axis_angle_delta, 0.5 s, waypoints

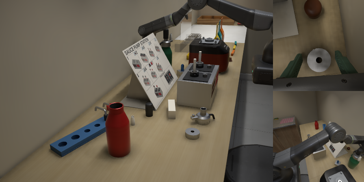R 794 -23 25, 4 31 -95, 99 -11 1, 72. Base. Camera 262 1423 540, 35 -85 -40, -93 -36 -4

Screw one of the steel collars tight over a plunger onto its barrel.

position: 0.0 0.0 -0.1; gripper: 3.2
base: 0.0 0.0 0.0
